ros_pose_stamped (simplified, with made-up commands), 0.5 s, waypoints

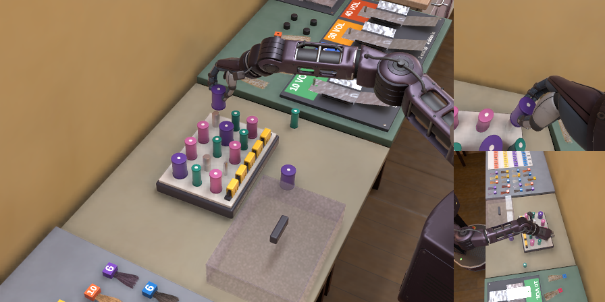R 733 -84 154, 19 24 -95, 98 -12 16, 30, tips 12 17 104, 20 60 105, 5 60 105, -8 36 47, -19 35 43. Base. Camera -85 672 1049, 52 -49 -70, -69 -72 -1
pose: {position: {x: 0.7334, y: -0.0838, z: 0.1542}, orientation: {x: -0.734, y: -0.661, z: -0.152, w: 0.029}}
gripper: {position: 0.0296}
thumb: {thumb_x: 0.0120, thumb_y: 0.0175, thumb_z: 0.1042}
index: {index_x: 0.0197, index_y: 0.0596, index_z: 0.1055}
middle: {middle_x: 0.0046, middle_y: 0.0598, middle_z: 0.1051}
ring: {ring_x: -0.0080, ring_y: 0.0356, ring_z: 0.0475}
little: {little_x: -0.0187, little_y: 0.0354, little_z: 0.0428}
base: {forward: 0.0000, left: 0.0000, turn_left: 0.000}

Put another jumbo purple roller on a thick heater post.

pose: {position: {x: 0.7425, y: -0.0825, z: 0.1433}, orientation: {x: -0.735, y: -0.660, z: -0.154, w: 0.025}}
gripper: {position: 0.0147}
thumb: {thumb_x: 0.0128, thumb_y: 0.0314, thumb_z: 0.1012}
index: {index_x: 0.0189, index_y: 0.0524, index_z: 0.1044}
middle: {middle_x: 0.0046, middle_y: 0.0534, middle_z: 0.1033}
ring: {ring_x: -0.0081, ring_y: 0.0350, ring_z: 0.0477}
little: {little_x: -0.0186, little_y: 0.0355, little_z: 0.0427}
